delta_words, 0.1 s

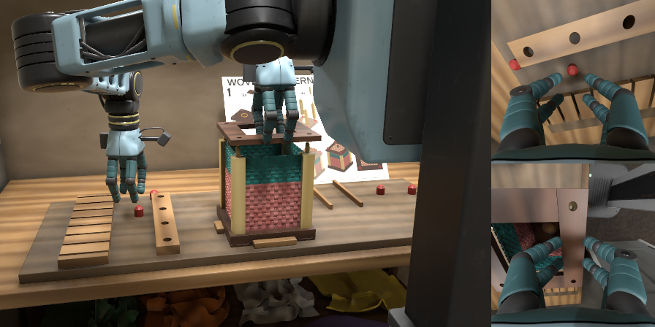R 50 195 838, 2 100 -7, 21 -7 -98, 28, tips 19 -22 130, 19 22 130, -19 22 130, -19 -22 130. L -238 343 953, 0 100 0, -5 0 -100, 30, tips 18 23 131, 19 -23 131, -19 -23 131, -19 23 131. Base. Camera 414, 0 28 96, 100 0 0

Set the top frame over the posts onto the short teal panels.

R left 1 down 7 tipaway 0 close 15t500519492i500470486m500470486r500530486 L close 1t500500500i500500500m500500500r500500500
